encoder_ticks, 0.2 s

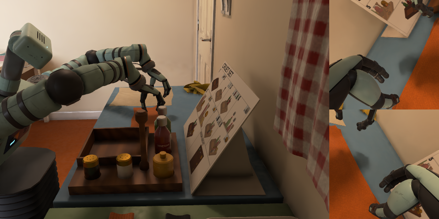R joints 141 35 -93 80 108 -73 79, 643 86 85, 0 0 -100, 93 37 0, 35, tips 13 16 104, 18 63 105, 3 63 105. L joints 114 84 -70 94 114 -75 39, 671 269 85, 0 0 -100, -93 37 0, 35, tips 13 -16 104, 18 -63 105, 3 -63 105. Torso joints 46. Base. Camera 693 -913 482, 0 93 -37, 100 -1 -2
3651,2446,990,2958,3275,1213,2951,35,13,16,104,18,63,105,3,63,105,3343,3003,1249,3120,3344,1189,2495,35,13,-16,104,18,-63,105,3,-63,105,46,0,0,2048

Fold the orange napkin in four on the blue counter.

3627,2450,1023,2966,3271,1238,2862,35,13,15,104,18,63,105,3,63,105,3323,2991,1272,3101,3395,1198,2381,36,13,-15,104,18,-63,105,3,-63,105,46,0,0,2048
